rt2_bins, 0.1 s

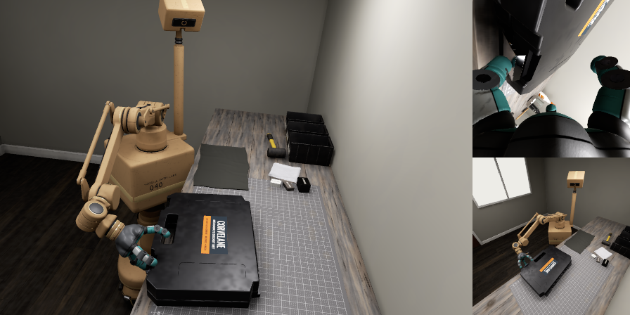R 735 -365 116, 64 58 -50, 37 34 86, 120, tips 0 -71 119, 61 35 119, -61 35 119. Camera 1458 -718 893, -65 60 -47, 64 76 8

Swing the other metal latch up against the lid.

0 131 132 129 128 128 128 25 128 128 128 128 128 128 128 128 128
